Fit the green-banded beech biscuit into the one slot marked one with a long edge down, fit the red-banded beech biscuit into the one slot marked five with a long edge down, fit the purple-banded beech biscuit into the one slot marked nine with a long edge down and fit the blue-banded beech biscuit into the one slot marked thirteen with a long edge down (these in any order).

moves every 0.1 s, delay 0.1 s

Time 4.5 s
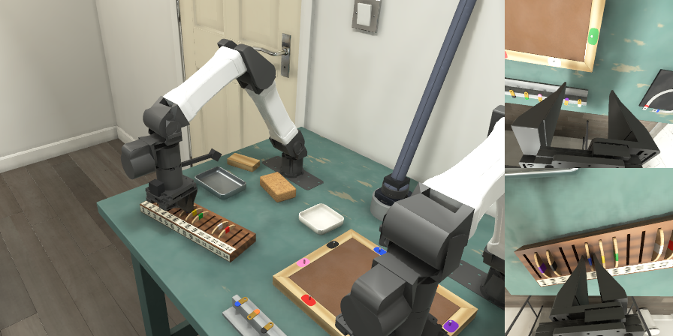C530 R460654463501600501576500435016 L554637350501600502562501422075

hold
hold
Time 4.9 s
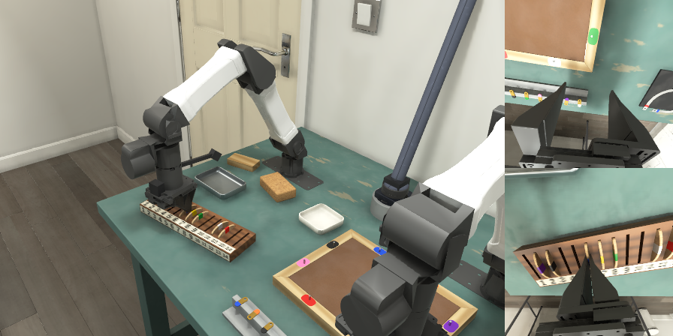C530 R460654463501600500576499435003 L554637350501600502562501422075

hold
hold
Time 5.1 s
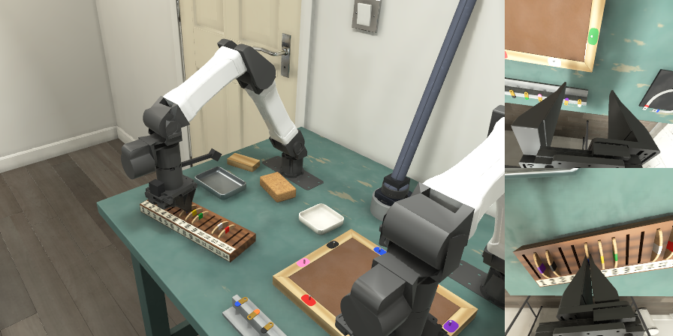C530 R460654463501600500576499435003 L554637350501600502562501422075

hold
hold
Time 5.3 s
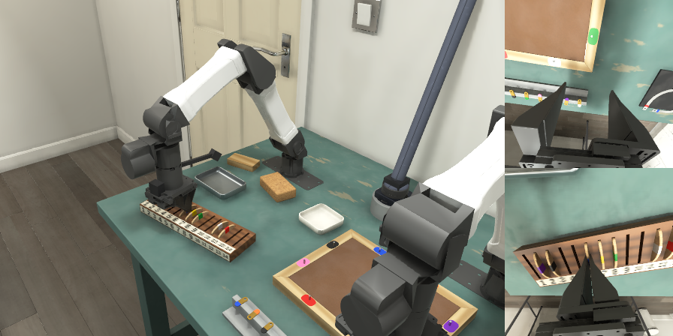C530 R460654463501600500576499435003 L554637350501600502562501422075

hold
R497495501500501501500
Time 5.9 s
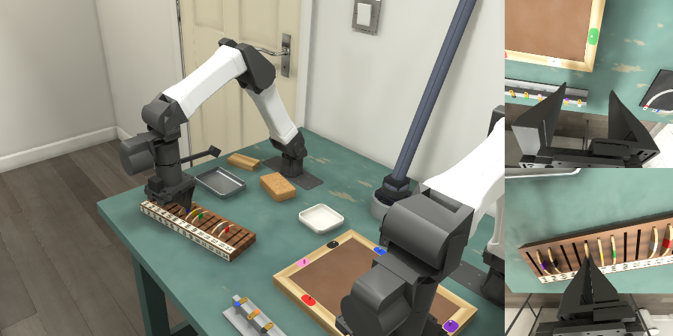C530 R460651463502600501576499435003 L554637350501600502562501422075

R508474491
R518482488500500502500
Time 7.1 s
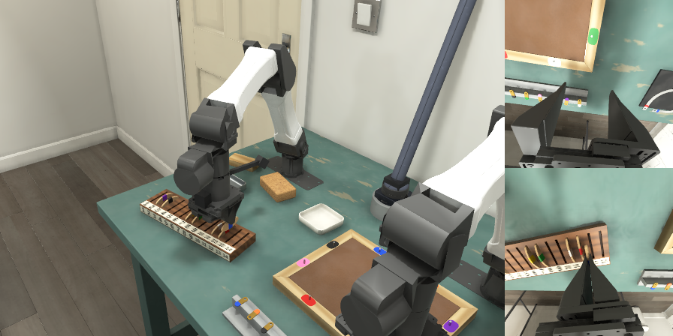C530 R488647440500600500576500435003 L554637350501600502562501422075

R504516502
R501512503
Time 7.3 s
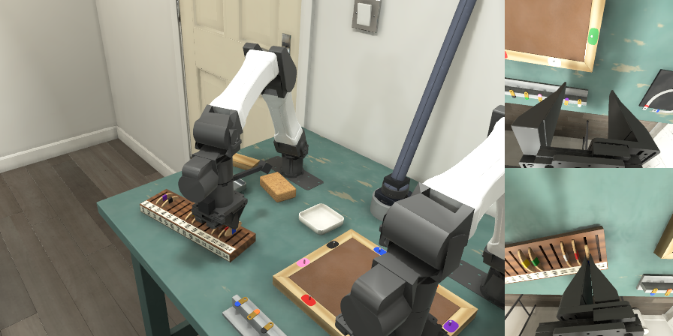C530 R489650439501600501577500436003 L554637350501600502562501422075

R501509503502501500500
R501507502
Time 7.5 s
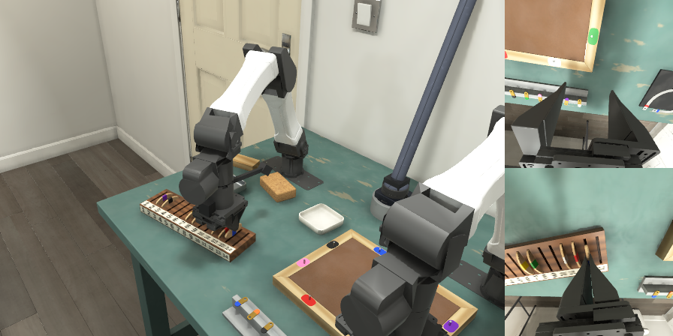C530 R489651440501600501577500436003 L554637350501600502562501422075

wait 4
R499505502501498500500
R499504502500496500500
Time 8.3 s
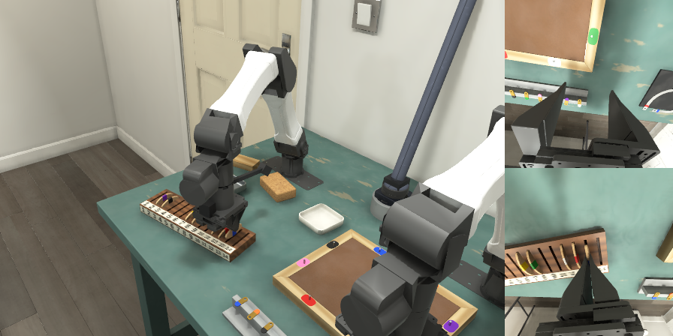C530 R489651440501600501578500438003 L554637350501600502562501422075

R500505501500500500500
R500505501
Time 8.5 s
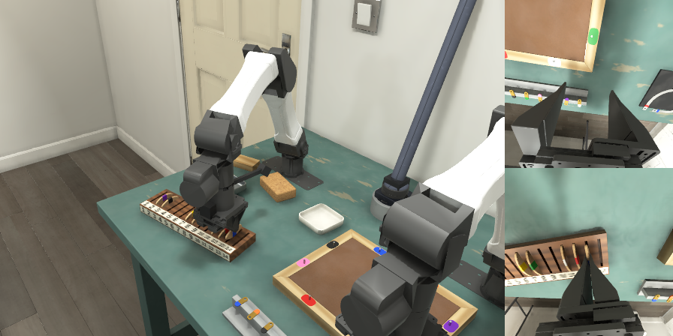C530 R489652440501600501578500438003 L554637350501600502562501422075

R499508501500503500500
R498512502501505500500
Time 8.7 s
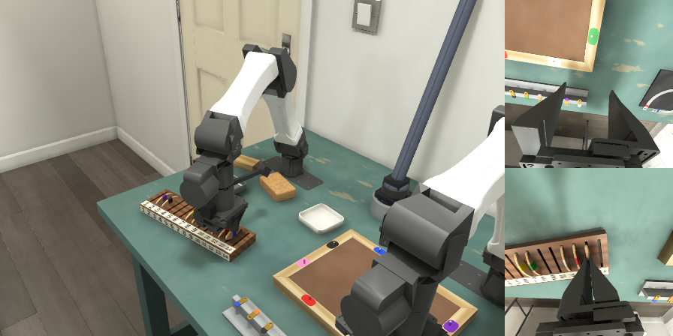C530 R489652440501600501578500437003 L554637350501600502562501422075

R499513502
R499512502
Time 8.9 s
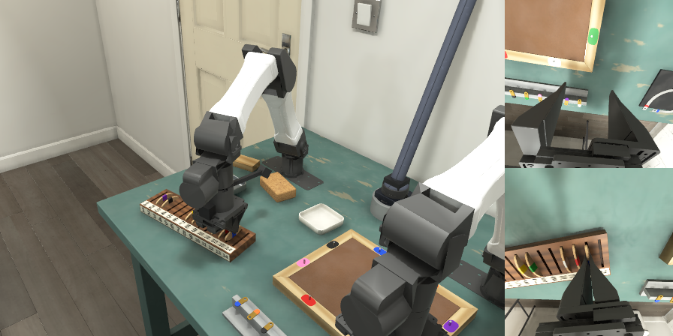C530 R489653440501600501576500435003 L554637350501600502562501422075

R497507498499501500500
R495504496498500500500
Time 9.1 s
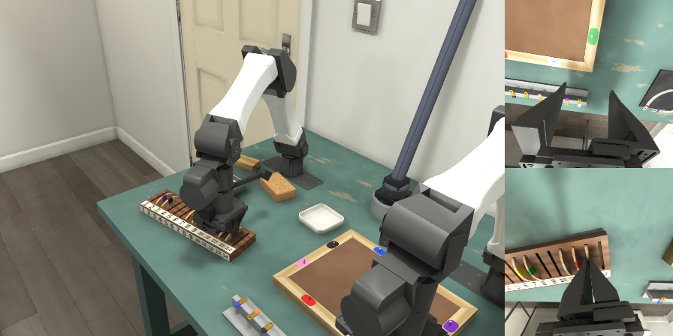C530 R489654440501600501576500435003 L554637350501600502562501422075

R497502498
R501501500
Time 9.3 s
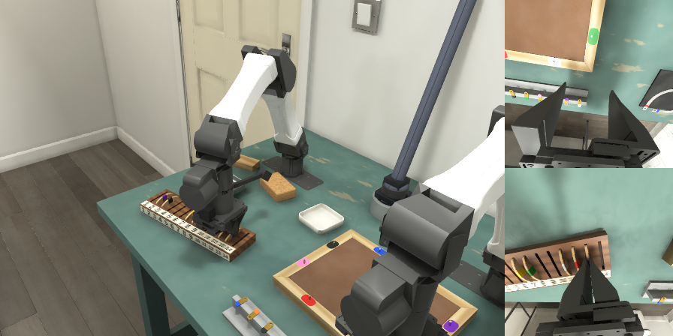C530 R489654440501600500576499435003 L554637350501600502562501422075

R503501501499500500500
R504502502
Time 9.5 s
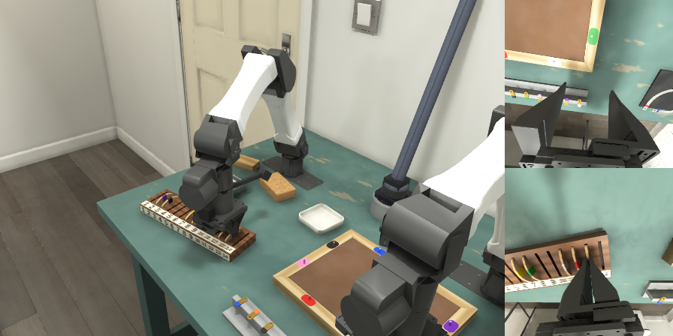C530 R489654440501600500576499435003 L554637350501600502562501422075

hold
hold
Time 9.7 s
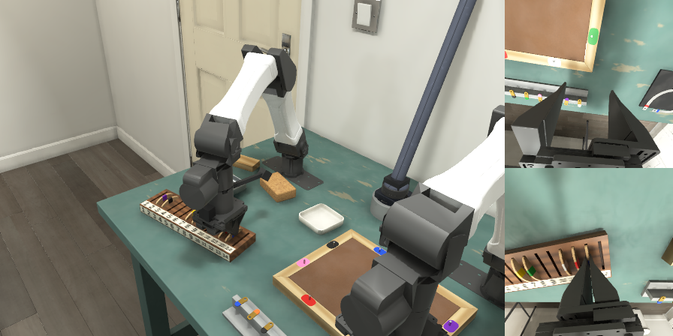C530 R490654440501600499576499435003 L554637350501600502562501422075

hold
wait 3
R499501503500501500513
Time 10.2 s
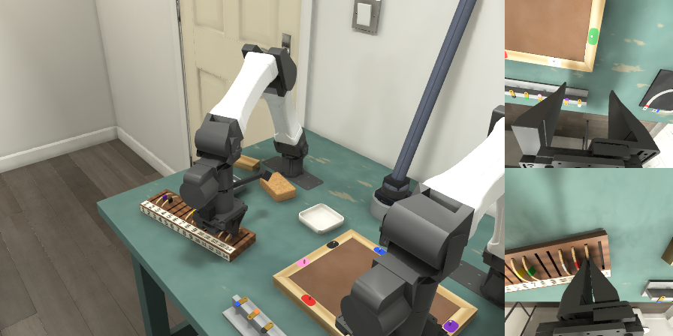C530 R489654440501600499576499435003 L554637350501600502562501422075

R496499503500502501500
R496495501499502502500
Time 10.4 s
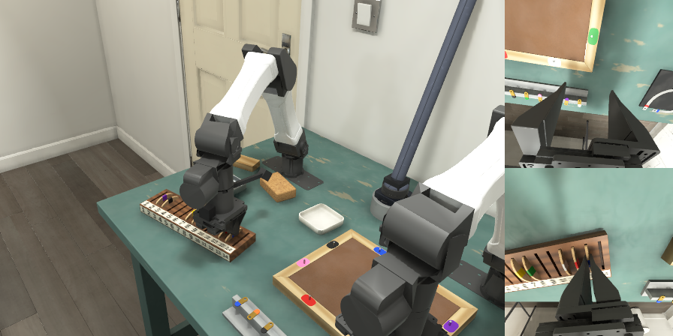C530 R489654440501600499576499435016 L554637350501600502562501422075

R496489499498501502500
R496482498
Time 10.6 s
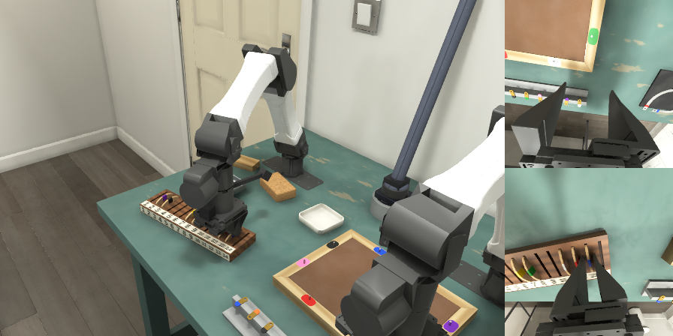C530 R489654440500600499576499435016 L554637350501600502562501422075

R495476498
R491476501498500502500
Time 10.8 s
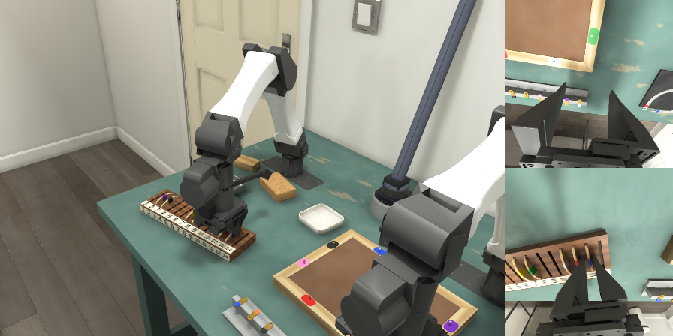C530 R489653441500600499576499435016 L554637350501600502562501422075

R487481504499499501500
R485491506500499501500
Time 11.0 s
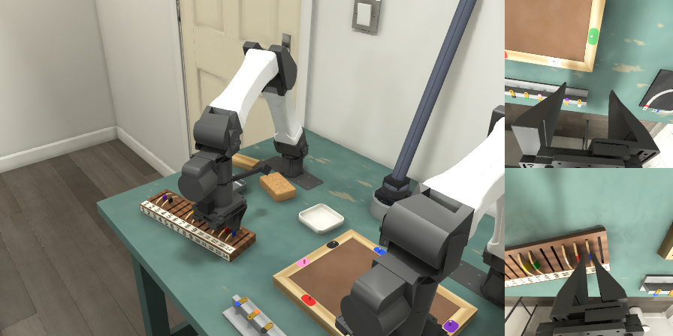C530 R488649441500600499576499435016 L554637350501600502562501422075

R486500505501500501500
R492508506502500500500
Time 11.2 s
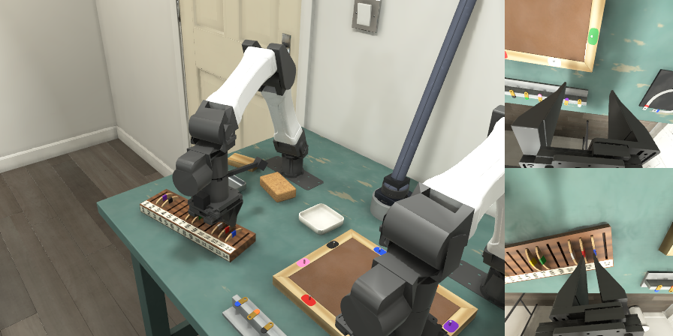C530 R486648442500600499576499435016 L554637350501600502562501422075

R497512506502500499500
R499512506
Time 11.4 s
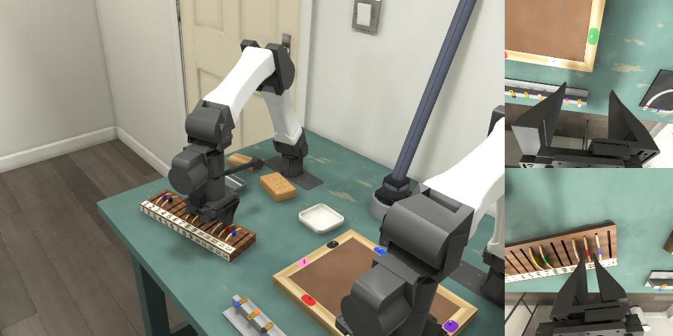C530 R484648443500600499576500435016 L554637350501600502562501422075

R500510506503499499500
hold
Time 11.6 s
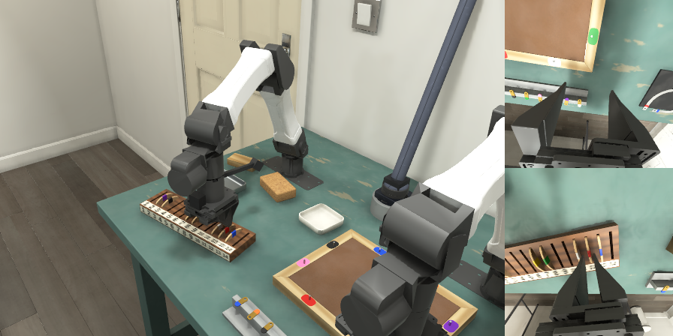C530 R484650443500600500576499435016 L554637350501600502562501422075

hold
hold
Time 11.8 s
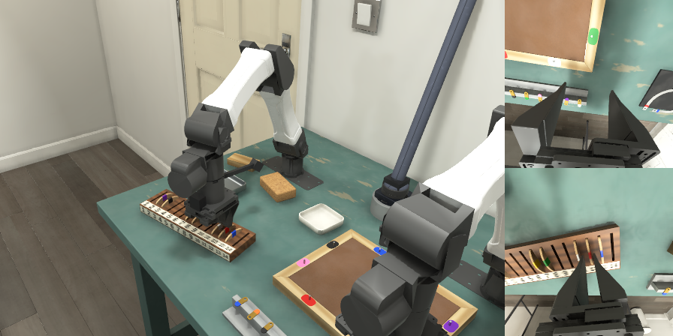C530 R484650443501600500576500435016 L554637350501600502562501422075

R502508501502499499500
R504510500502498499500
R503513500502498499500
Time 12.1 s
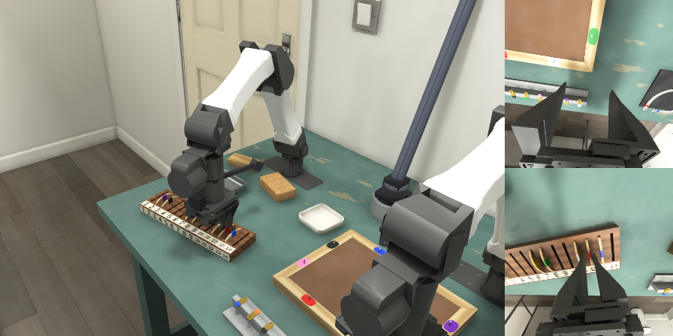C530 R485650443501600500576500435016 L554637350501600502562501422075

R503514500
R502514500
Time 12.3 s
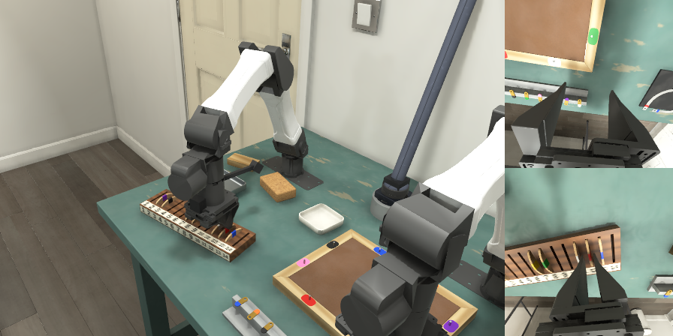C530 R485652443501600501576500435016 L554637350501600502562501422075

R502511501
R502508501
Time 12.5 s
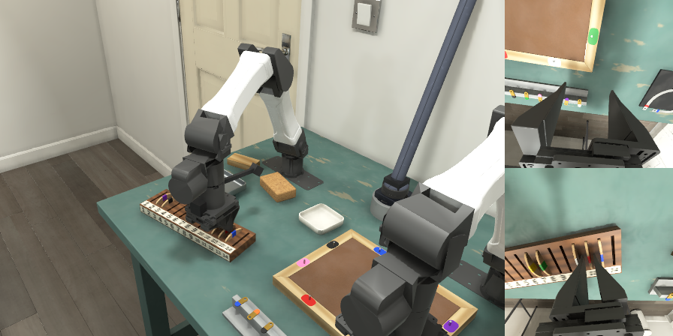C530 R485653443501600501576500436016 L554637350501600502562501422075

hold
hold
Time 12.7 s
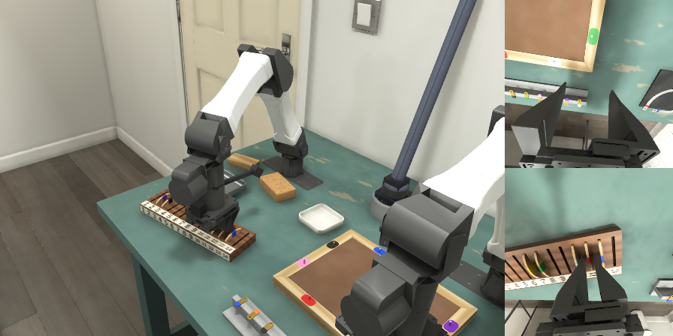C530 R485654443501600501576500436016 L554637350501600502562501422075

R502506501501498499484
hold
hold
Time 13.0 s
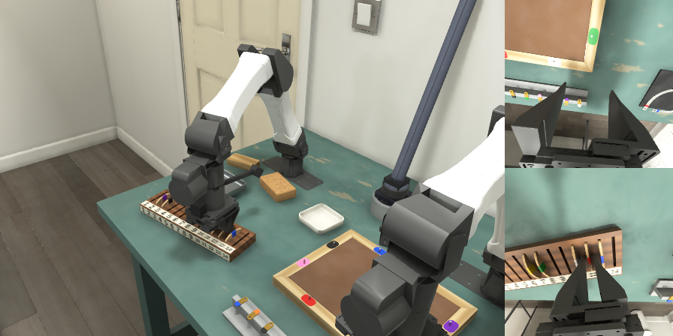C530 R485654443501600501577500436016 L554637350501600502562501422075

hold
hold
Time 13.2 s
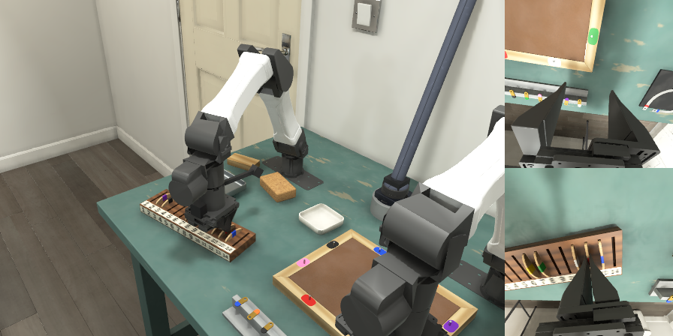C530 R485654443501600501577500436003 L554637350501600502562501422075

hold
R500495498500498501500
R499485495499498501500
R498477495498498502500
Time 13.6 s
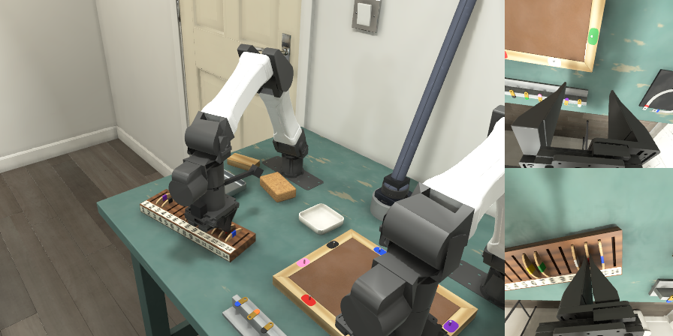C530 R485654443501600501577500436003 L554637350501600502562501422075

R497473496
R494475501498500501500
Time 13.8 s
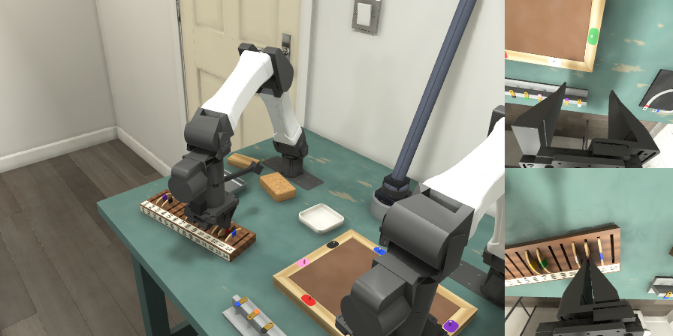C530 R485651443501600501577500436003 L554637350501600502562501422075

R490477506
R484482515499500501500
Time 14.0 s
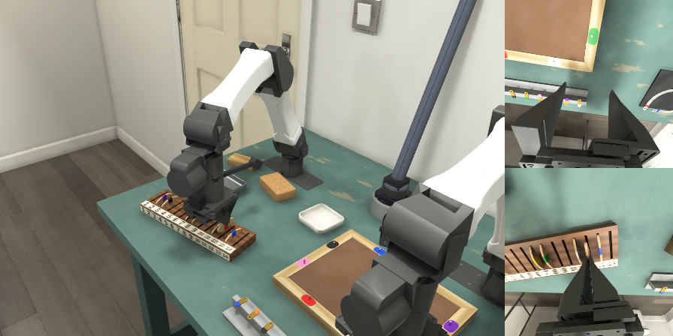C530 R484648443501600501577500436003 L554637350501600502562501422075

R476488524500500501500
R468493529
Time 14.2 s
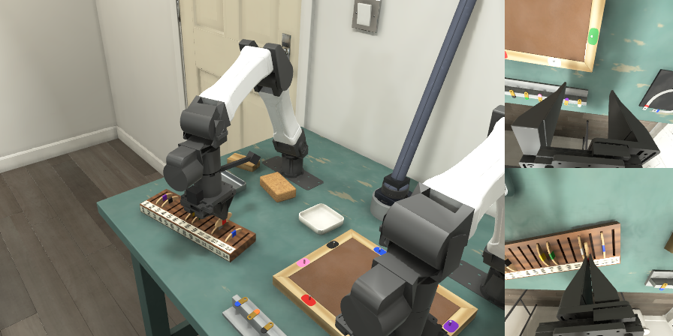C530 R482645445501600502577500436003 L554637350501600502562501422075

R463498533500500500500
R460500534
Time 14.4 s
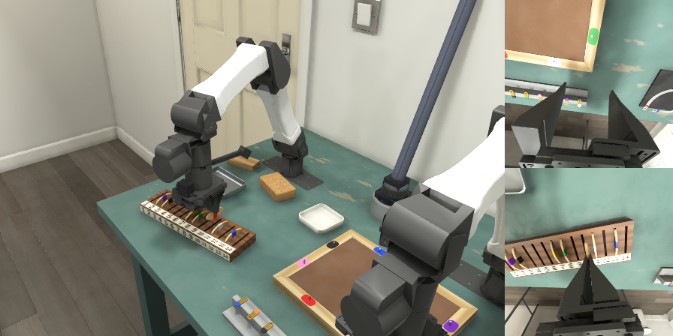C530 R476644450501600501577500436003 L554637350501600502562501422075

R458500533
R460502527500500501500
